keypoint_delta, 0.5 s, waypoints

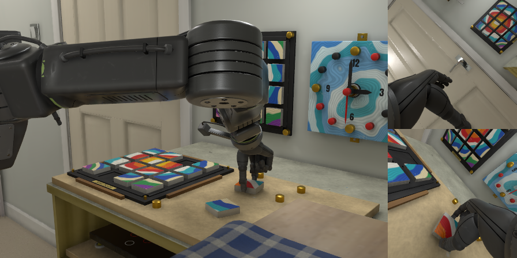R 121 307 870, 0 100 0, 50 0 86, 30, tips 13 9 105, 13 66 105, 5 37 59, -8 34 53, -18 33 48. L -403 214 1305, 48 71 52, -48 71 -52, 81, tips 13 10 103, 18 -89 104, 3 -90 105, -11 -90 102, -24 -88 86. Base. Camera 344, 0 21 98, 100 1 0

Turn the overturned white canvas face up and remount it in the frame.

R466449541507500514494500486t501513499i501487498m500500496r500500496l500500496 L500500500
